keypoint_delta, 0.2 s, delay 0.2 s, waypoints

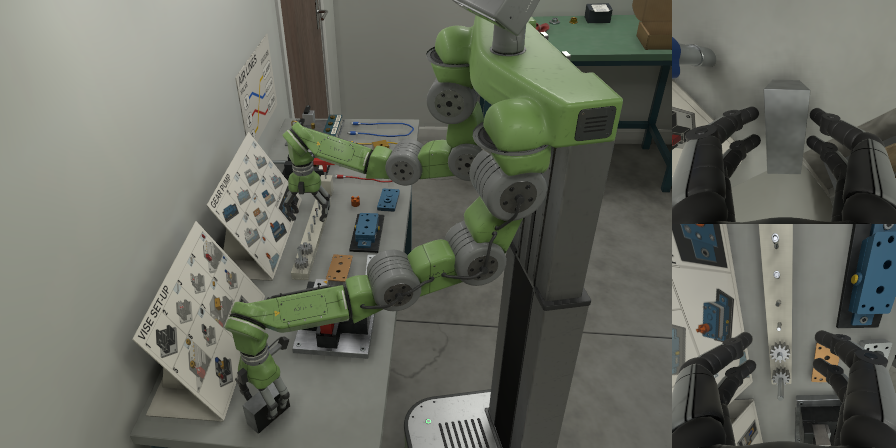R -160 1065 1518, 0 100 0, 99 -1 -16, 69, tips 19 -43 147, 18 43 147, -18 43 147, -18 -43 146. L -245 1142 901, 0 100 1, 72 0 -69, 57, tips 19 36 147, 18 -36 147, -18 -36 147, -18 36 146. Base. Camera 1196, -4 59 81, 100 7 0

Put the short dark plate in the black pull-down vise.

R501500501503500499494501500t500500500i500500500m500500500r500500500 L500500500491500509509500491t500493500i500507500m500507500r500493500 B500500500
